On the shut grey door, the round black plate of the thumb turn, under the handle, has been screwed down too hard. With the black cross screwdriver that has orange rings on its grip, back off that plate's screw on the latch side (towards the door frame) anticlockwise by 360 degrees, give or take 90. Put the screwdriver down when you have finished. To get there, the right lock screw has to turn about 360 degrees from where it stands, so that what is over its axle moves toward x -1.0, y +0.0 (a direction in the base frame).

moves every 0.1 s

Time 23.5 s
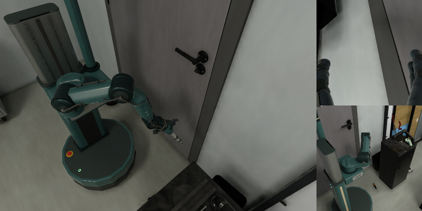C551 R529731395563574522480488597106t500437622i510562623m490562623e467638383

R484519482487498513500
R483517481487498513500
R482516481487498513500
R482514481488497514500
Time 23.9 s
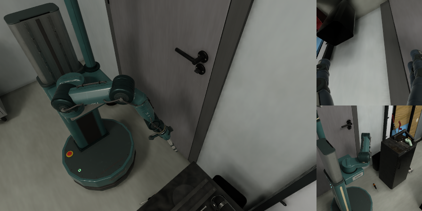C551 R521741386545589506477505597106t500437622i510562623m490562623e467639382

R481512480489497514500
R481510480488497514500
R481507480489498515500e506502500
R481505480490498515500
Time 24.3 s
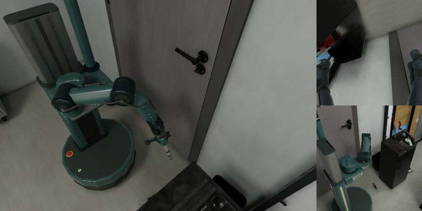C551 R512745376524597492470516594106t500437622i510562623m490562623e468641382

R480504481490497516500
R480502481491497516500
R480499481492498517500
R480497482493498517500
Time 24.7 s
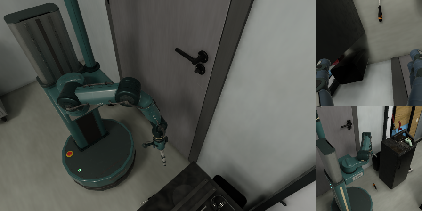C551 R504746367501598479462520590106t500437622i510562623m490562623e473641381

R481495484495498518500
R482492485496498518500
R484489485497499518500
R485487486498500518500
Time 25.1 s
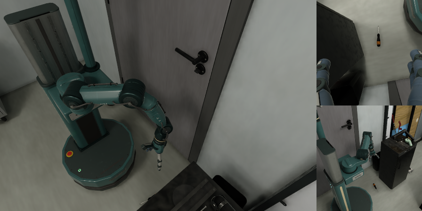C551 R496742360476593474455513588106t500437622i510562623m490562623e477641379

R489485489500501517500
R493484491502502514500
R497486493503502511500
R500488495503502507500
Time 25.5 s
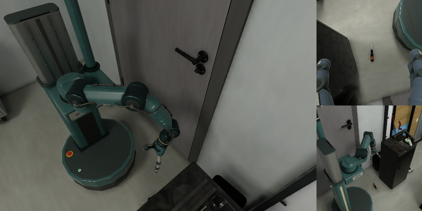C551 R494736356457587477455502590106t500437622i510562623m490562623e480643377

R501492497502502504500
hold
hold
hold
hold
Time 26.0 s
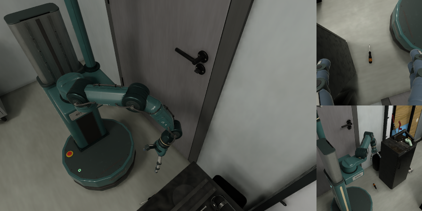C551 R494735356455587479457500590106t500437622i510562623m490562623e480644377

R499502500
R499505500e499507500
R499508500e499511500
R499510500e499513500
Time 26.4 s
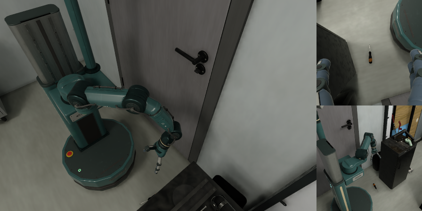C551 R494738356455587479457500590106t500437622i510562623m490562623e480646377

R499513500e500516500
R499517500e500519500
R499520501e501522501
R499523501e501524501
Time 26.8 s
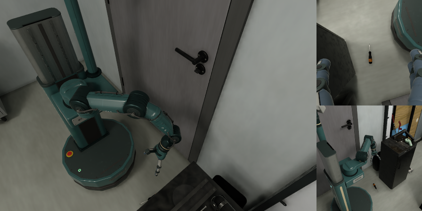C551 R494746356455587479457500590106t500437622i510562623m490562623e480654377

R499525500e501526500
R499525500e501526500
R499523500e501525500
R499522500e501523500
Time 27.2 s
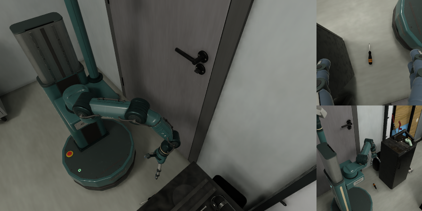C551 R494757356455587479457500590106t500437622i510562623m490562623e480665377

R499519500e501520500
R499515500e500517500
R499515500e500517500
R499515500e500517501
